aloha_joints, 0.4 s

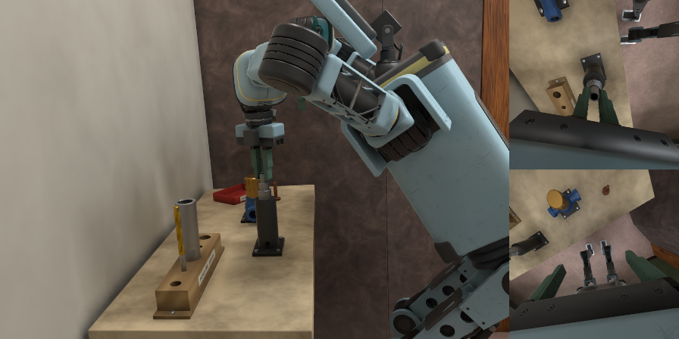R joints 152 20 -80 105 -55 101 -89, 363 -40 328, 0 0 -100, 0 -100 0, 110. L joints -4 125 47 128 117 -78 -44, 388 266 192, 0 0 -100, -98 22 0, 18. Torso joints 356. Base. Camera -49 1241 445, 42 -88 -22, -91 -41 -8
[-0.064, 2.188, 0.827, 2.233, 2.045, -1.370, -0.768, 0.16, 2.661, 0.354, -1.395, 1.838, -0.960, 1.757, -1.552, 1.00, 0.356, 0.000, 0.000, 0.000]

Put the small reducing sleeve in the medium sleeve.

[-0.070, 2.188, 0.816, 2.240, 2.034, -1.356, -0.737, 0.00, 2.661, 0.354, -1.395, 1.838, -0.960, 1.757, -1.552, 1.00, 0.356, 0.000, 0.000, 0.000]
